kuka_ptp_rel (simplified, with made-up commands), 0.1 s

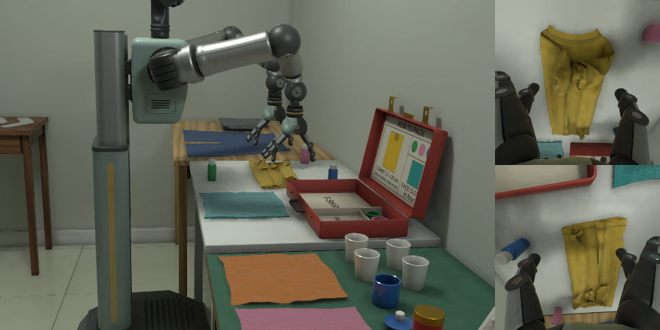R joints 109 22 -115 103 -68 12 -4, 512 -89 886, 1 1 -100, -99 10 -1, 122, tips 0 -70 145, 23 101 131, 0 69 147, -23 103 129. L joints 110 34 -116 109 -71 11 -22, 504 170 892, 0 -1 -100, 100 -9 0, 122, tips 0 71 145, 23 -100 131, 0 -69 147, -23 -102 129. Torso joints 679. Base. Camera -22 -1912 1312, 19 95 -24, 98 -19 3

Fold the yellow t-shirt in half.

R: PTP_REL {A1 -0.26, A2 0.65, A3 0.60, A4 1.52, A5 -0.36, A6 -1.00, A7 4.01}
R: GRIP(103.6)
R: SET_thumb({thumb_x 0.0, thumb_y 3.1, thumb_z 0.0})
R: SET_middle({middle_x 0.0, middle_y -3.8, middle_z 0.2})
L: PTP_REL {A1 -0.14, A2 -1.39, A3 0.10, A4 -0.93, A5 0.15, A6 0.55, A7 -2.55}
L: GRIP(104.0)
L: SET_thumb({thumb_x 0.0, thumb_y -2.9, thumb_z -0.3})
L: SET_middle({middle_x 0.0, middle_y 3.8, middle_z -0.4})
